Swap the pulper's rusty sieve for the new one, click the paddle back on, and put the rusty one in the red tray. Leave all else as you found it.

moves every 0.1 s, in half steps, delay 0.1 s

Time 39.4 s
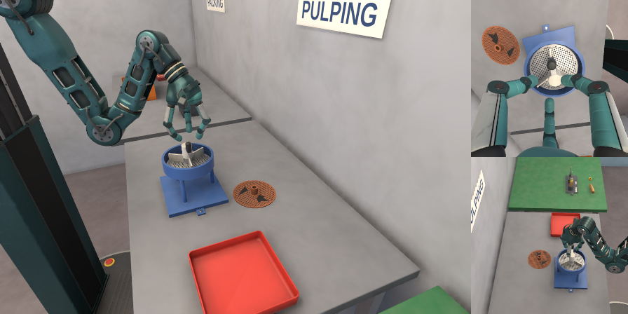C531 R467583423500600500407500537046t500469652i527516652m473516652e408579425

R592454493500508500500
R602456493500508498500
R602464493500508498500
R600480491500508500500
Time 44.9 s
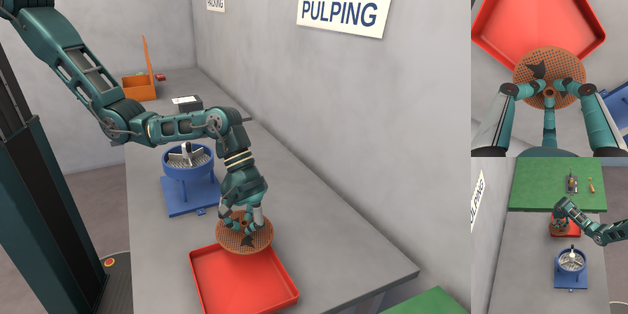C531 R502614361500600500443499582015t500484651i513508651m486508650e432565402

R487532421500516498500
R490548439498512498500
R494554463498506500500
R497550482498502500500
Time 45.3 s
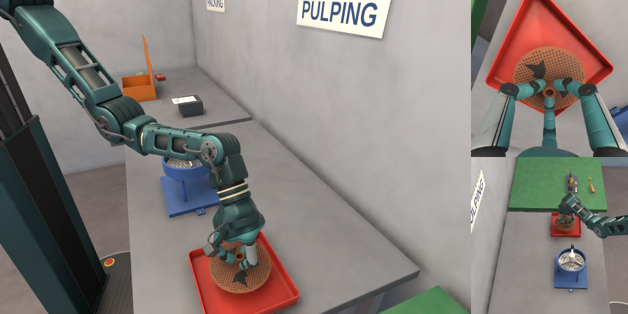C531 R499622345500600501452499588015t500484651i513508651m486508650e433560393

R499538494
R500528500
R500512500
hold
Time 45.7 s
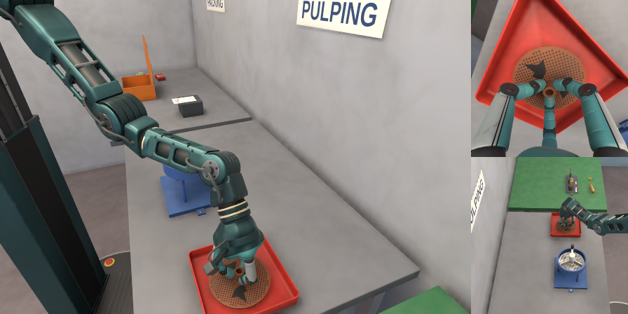C531 R499630344500600500452500588015t500484651i513508651m486508650e435558391

hold
R500502500t500515492i480489488m520489488
R500502500500502500500t500505498i493496497m507496497
R500502500t500499500i501500500m499500500
Rt500499500
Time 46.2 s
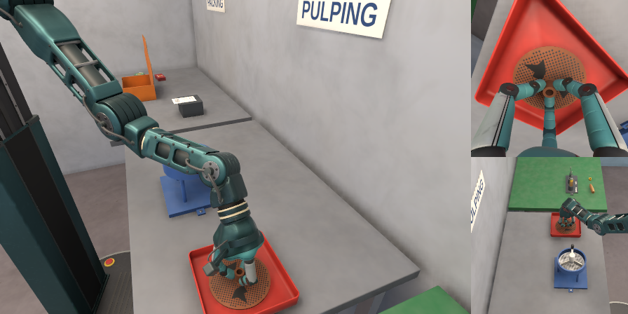C531 R499630343500600500453500588015t500484651i514508651m486508651e435558391

Rt500499500i501501500m499501500
R500500500t500498500i501501500m498501500
R500486500t500494500i506503500m495503500
R498468500t500487500i512507500m488507500
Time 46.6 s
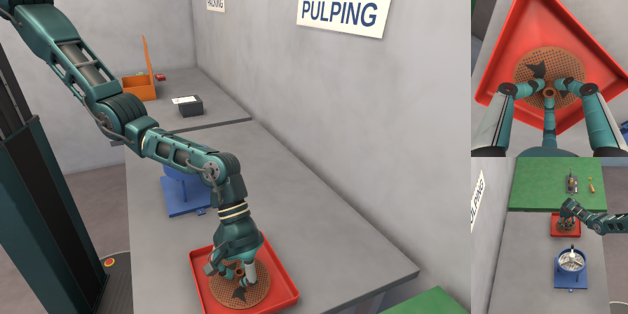C531 R499630343500600500453500588020t500481652i516509651m484509651e435558391

R496448503t500483501i516509501m485509501
R493432505t500482501i517510501m483510501
R486418511
R478414516t500493500
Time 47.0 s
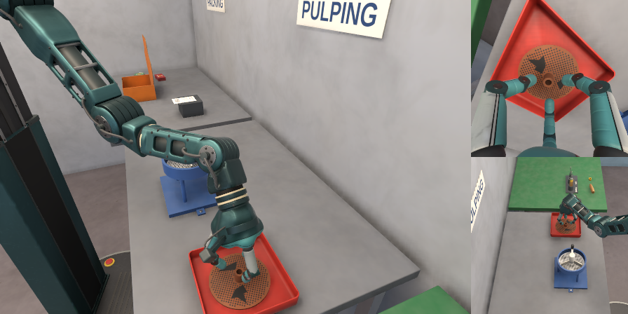C531 R499620344500600500453500588055t500464652i531518652m469518652e433560393

R473420519
R473430519
R476448516
R484464511
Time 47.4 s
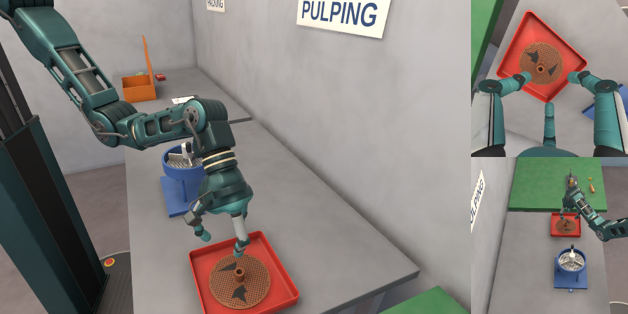C531 R493603348501600499453501588069t500457652i537521652m463521652e430564395

R491482506
hold
hold
hold
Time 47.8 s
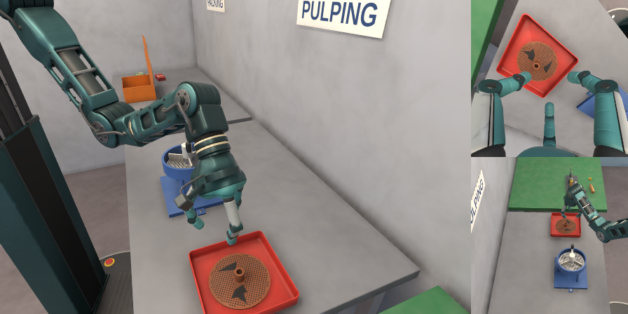C531 R491598349500600500453500588069t500457652i537521652m463521652e429564395

hold
hold
hold
hold
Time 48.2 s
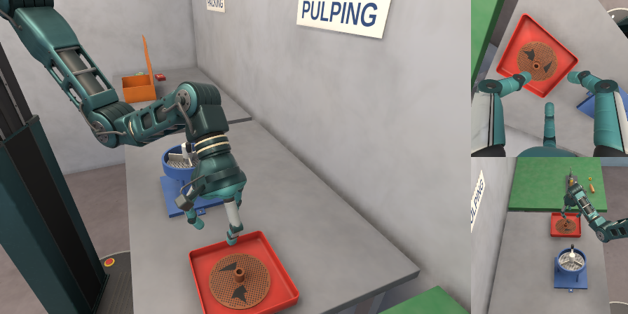C531 R491598349500600500453500588069t500457652i537521652m463521652e429564395

hold
hold
hold
hold
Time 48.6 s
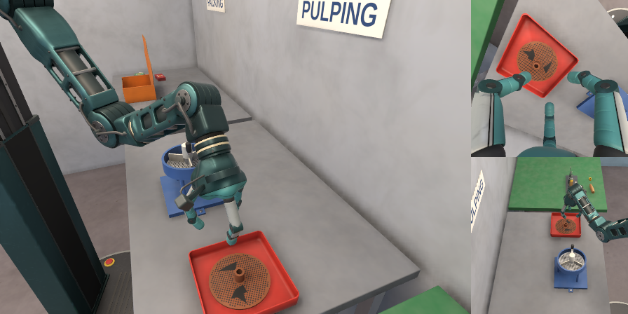C531 R491598349500600500453500588069t500457652i537521652m463521652e429564395

done
